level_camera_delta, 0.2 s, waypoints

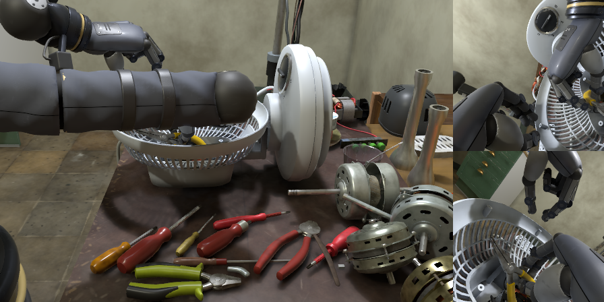R -74 328 706, -16 90 41, -36 -44 82, 5, tips 15 37 124, 24 55 125, 6 58 125, -10 41 57, -22 41 52. L -140 243 756, 24 84 48, -88 40 -26, 12, tips 15 -33 124, 23 -60 126, 7 -60 126, -10 -40 66, -22 -39 59. Camera 396, 1 45 89, 100 -2 0

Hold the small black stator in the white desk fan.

R499497500500500500495t503518493i497491496m500492497r500501499l500501499 L500500500500500500499t500500500i500500500m500500500r500500500l500500500
